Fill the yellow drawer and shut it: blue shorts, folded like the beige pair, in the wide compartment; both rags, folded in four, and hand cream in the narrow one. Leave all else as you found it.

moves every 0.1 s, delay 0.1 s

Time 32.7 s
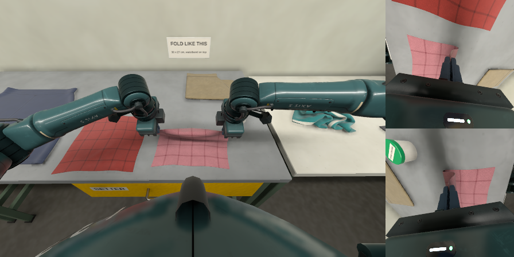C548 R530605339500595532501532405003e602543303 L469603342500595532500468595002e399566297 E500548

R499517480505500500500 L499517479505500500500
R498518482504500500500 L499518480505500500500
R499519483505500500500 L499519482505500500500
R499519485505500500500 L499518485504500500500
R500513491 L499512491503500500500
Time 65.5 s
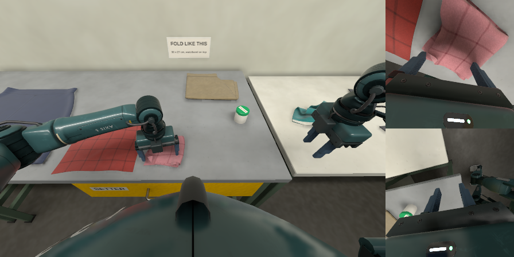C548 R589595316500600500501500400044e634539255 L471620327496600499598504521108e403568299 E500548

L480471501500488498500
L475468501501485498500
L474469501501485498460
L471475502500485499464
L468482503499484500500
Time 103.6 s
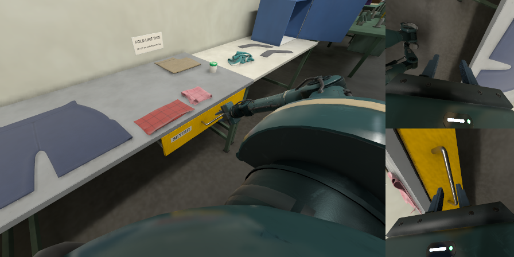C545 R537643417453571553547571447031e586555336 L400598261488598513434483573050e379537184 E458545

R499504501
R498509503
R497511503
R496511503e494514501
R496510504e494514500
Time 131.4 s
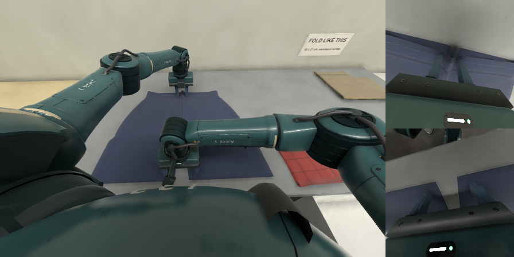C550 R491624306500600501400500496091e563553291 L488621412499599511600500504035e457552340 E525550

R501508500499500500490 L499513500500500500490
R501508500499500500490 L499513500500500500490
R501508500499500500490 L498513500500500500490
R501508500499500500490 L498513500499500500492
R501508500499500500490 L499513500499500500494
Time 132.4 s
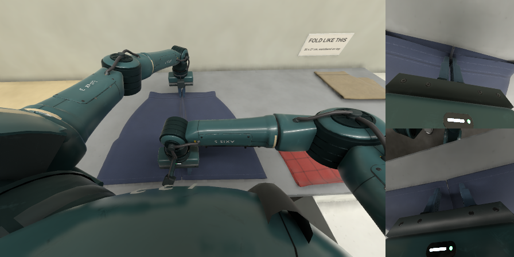C550 R491624306500600500400500496040e563553291 L488621413500599511600500505006e456552340 E525550

R501508500500500500490
R501508500499500500490
R501508501499500500490
R501508501499500499490
R501508501499500499490
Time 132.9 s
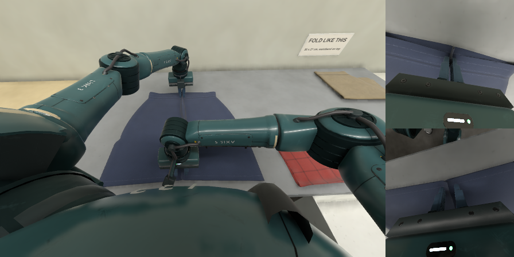C550 R491624306499600501400499496019e563553291 L488621412500599511600500505006e456552340 E525550

R501508501499500500491
R501508500499500500494
R501508500499501500494
R500508501500501500494
hold
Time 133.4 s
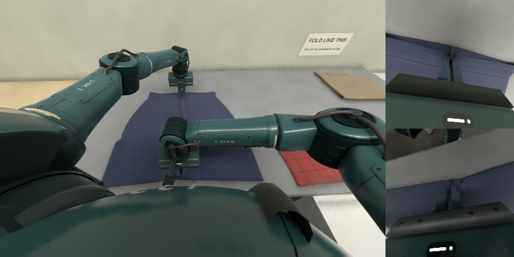C550 R491624306500600500400500496008e563553291 L488621412500599511600500505006e456552340 E525550

hold
hold
hold
R500504500 L499507499
R500499500 L499501499
R500495499499500500500 L499495499
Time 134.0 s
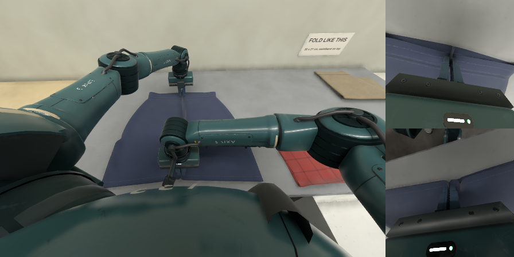C550 R491623305500600501400500496003e563552290 L488621412500599511600500505006e455551340 E525550

R500490498 L499489499
R500486498 L500482499
R500483498 L500478499
R500482498 L500476499
R499482498 L500477499
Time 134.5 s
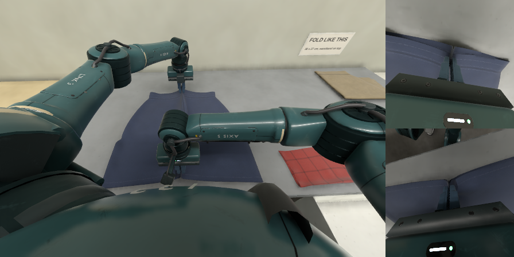C550 R491617304500600500400500496003e564549291 L488613411499599510600500505005e452547340 E525550

R500483498 L501477499
R500482498 L500476499
R500482498 L500476499
R500483498 L500478499
R500490499 L500487499
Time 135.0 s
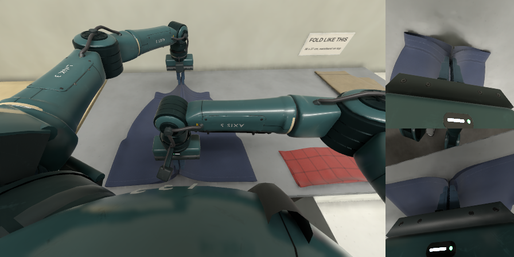C550 R491607304500600500400500496003e565544291 L488600410499599510600500505005e448541341 E525550

hold
hold
hold
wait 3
R501492499 L501491500
R502483498 L501482499
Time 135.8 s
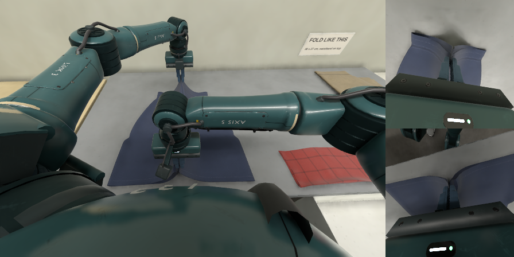C550 R491605303500600500400500496003e565543291 L488598410499599510600500505005e447539340 E525550

R502478498 L501476499
R501479498 L501477499
R502479498 L501478499500501500500
R502479498 L501479499
R502479498 L500478499
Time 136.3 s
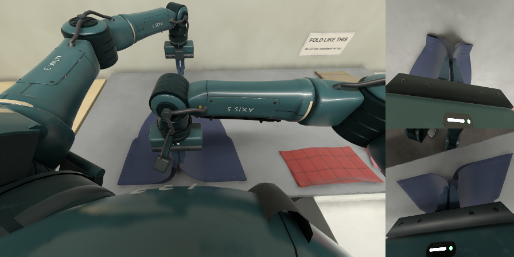C550 R492595303500600500400500496003e566538291 L488587409500599510600500504005e447534340 E525550

R501479498 L500477499
R502479498 L501478499
R502479498 L501477499
R502479498 L501478499
R502478498 L501477499
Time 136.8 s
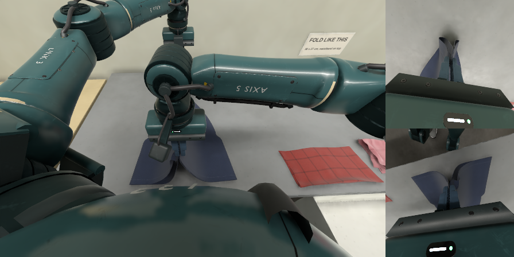C550 R493584302500600500400500496003e567532291 L488576408500600510600500504005e447529340 E525550

R502478498 L501478499
R502478499500499500500 L501477499501499500500
R502478498 L501477500
R502477498e501484497 L501477500
R502477498e501477495 L501477500
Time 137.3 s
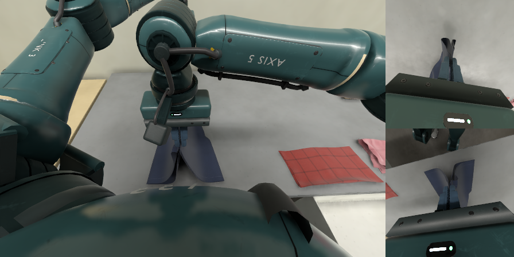C550 R494572301500600501400500495003e568526290 L489563407500599510600500505005e449524339 E525550

R502478498e501479495 L501477499
R502478498499499500500e502483495 L501477499500499500500
R502478498e501481494 L500477500
R502478498e501478492 L501478500
R502479498e501481493 L501479500
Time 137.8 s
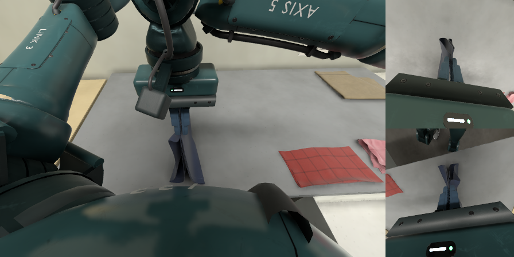C550 R495559300500600500400500494003e569513286 L489550406500600510600500506005e455517337 E525550

R501486499 L500486500
R501495499500500500500
hold
hold
hold
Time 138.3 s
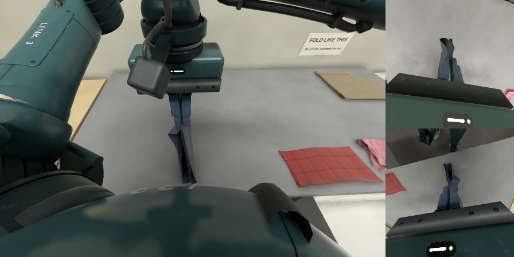C550 R496555300500600500400500494003e569511285 L489546406500600510600500506005e457515336 E525550

hold
L500500501
hold
hold
hold
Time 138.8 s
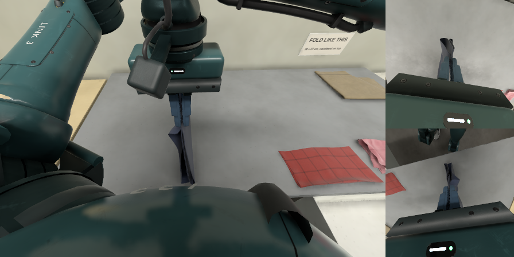C550 R496555300500600500400500494003e569510285 L489546406500600510600500506005e457515337 E525550

hold
hold
hold
hold
hold
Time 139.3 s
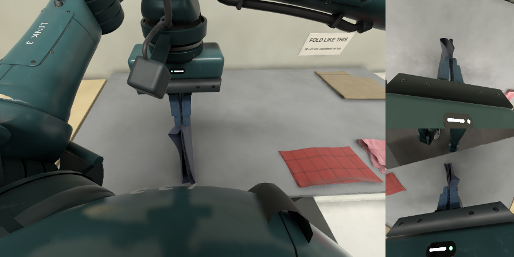C550 R496555300500600500400500494003e569510285 L489546406500600510600500506005e457515337 E525550

hold
hold
hold
hold
hold
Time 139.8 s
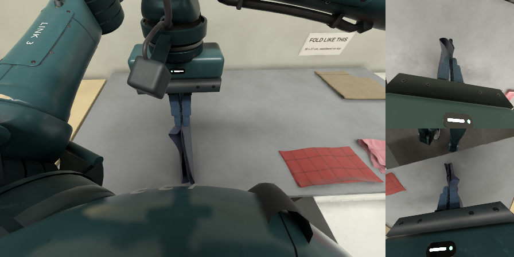C550 R496555300500600500400500494003e569510285 L489546406500600510600500506005e457515337 E525550

hold
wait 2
R506500500500497500500 L495499500500497500500
R512500500500494500500 L491499500500494500500
R516499501500493500500 L488499499500492500500
R517499501500492500500 L487499497500492499490
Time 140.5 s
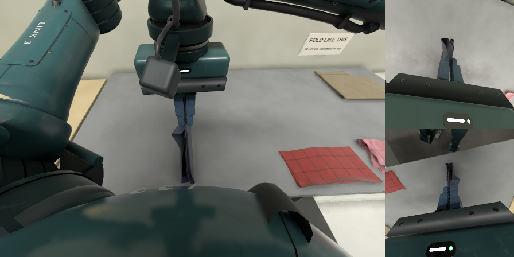C550 R498555300500600500400500490003e571511285 L488545406500600510600499510005e456515337 E525550

R519499502499491500500 L485498496500491499500
R520499503499490500500 L484498495499490499500
R522499504500489499500 L484499495499489499500
R523499504500489499500e519498492 L483499493499488499500
R524498505500488500500e521494489 L482498492500487499500
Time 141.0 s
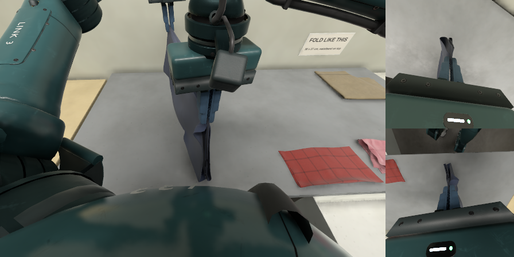C550 R508554302500600500404500473003e580513283 L480545403500600508597498526005e446515337 E525550

R524498507500488500500e519498491 L481498490500487499500
R525498508500487500500 L481499489499487499500
R525499509500487499500 L482499488499487499500
R526499511500487499500e516500491 L482499486499486499500
R526499512500487500500e515495489 L482499484499485499500e474499491
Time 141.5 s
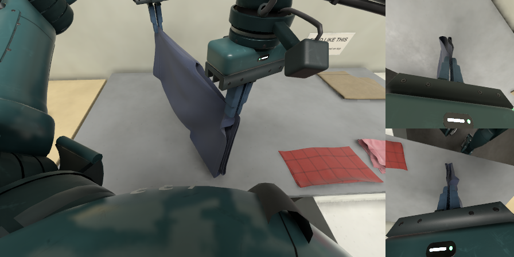C550 R521553306500600500412500452003e590514279 L471544398500600507588497547005e433516334 E525550

R525499513500486500500e514499491 L482500483499485499500
R524500515500486500500e512504494 L482500482499485500500
R523500516500486500500e509500494 L483500481499485500500
R523500517500486499500e508495492 L484500480499485499500
R522499517500485499500e506498495 L485499479499485499500
